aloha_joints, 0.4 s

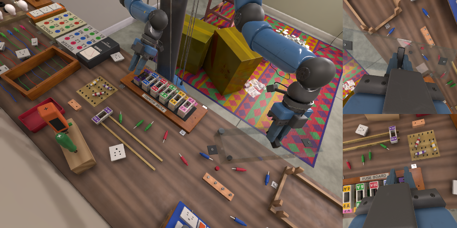R joints -39 -4 111 -38 -89 62, 465 -81 974, 58 -32 -75, -49 -87 0, 24. L joints 22 45 60 2 -86 -5, 710 457 1054, 32 9 -94, 27 -96 0, 18. Torso joints 782. Base. Camera 1002 107 1529, -53 1 -85, -16 98 11
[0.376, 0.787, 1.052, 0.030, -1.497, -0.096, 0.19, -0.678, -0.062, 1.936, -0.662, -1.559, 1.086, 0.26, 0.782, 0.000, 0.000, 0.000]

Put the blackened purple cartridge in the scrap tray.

[0.376, 0.786, 1.056, 0.030, -1.499, -0.096, 0.00, -0.852, -0.134, 1.858, -0.762, -1.537, 1.311, 0.26, 0.782, 0.000, 0.000, 0.000]
